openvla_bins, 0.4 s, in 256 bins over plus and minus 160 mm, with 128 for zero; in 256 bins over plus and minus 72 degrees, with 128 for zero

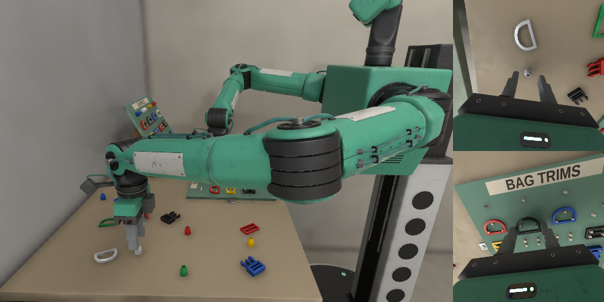R -33 83 1014, -2 95 32, 1 -32 95, 49. L -212 206 649, -2 94 33, 1 -33 94, 39. Base. Camera 453, 2 -94 -33

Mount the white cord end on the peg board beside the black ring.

127 136 131 128 128 128 91 128 143 133 128 128 128 91 128 128 128
